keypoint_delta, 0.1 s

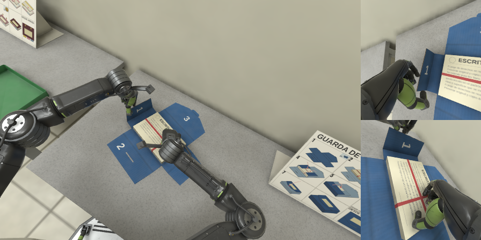R 39 729 336, -1 100 1, 6 -1 100, 27, tips 17 18 106, 16 76 107, 6 44 74, -10 40 66, -22 39 60. L -119 669 468, -1 95 -31, -7 -31 -95, 26, tips 16 -18 106, 17 -73 107, 6 -44 74, -10 -40 66, -21 -39 60. Base. Camera 751, 12 83 54, 99 -14 0

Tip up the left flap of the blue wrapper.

R500511499499500495499500504t503497501i500500500m500500500r499500500l500500500 L501500501498499495499502503t500500500i500498501m500500500l500500500 B500500500
